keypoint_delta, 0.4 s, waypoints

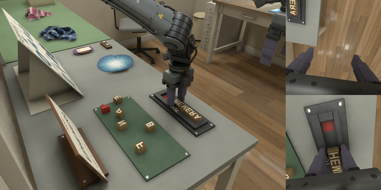R 114 472 625, 1 100 0, 84 -1 55, 37. L 380 279 578, 0 100 0, 84 0 55, 94. Camera 1305, 0 58 81, 100 0 0

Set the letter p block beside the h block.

R499487500499501500499501500
